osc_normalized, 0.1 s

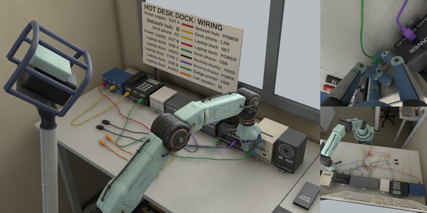R 619 -165 49, 3 -10 -99, 100 8 2, 24, tips 0 28 99, 15 6 149, -12 9 146. Base. Camera -501 -759 1179, 59 56 -58, 65 -76 -7

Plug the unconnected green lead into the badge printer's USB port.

[0.000, 0.000, 0.000, 0.000, 0.000, 0.000, 0.93, 0.000, 0.000, 0.000, 0.000, 0.000, 0.000, 0.000, 0.000, 0.000, 0.000, 0.000, 0.000]
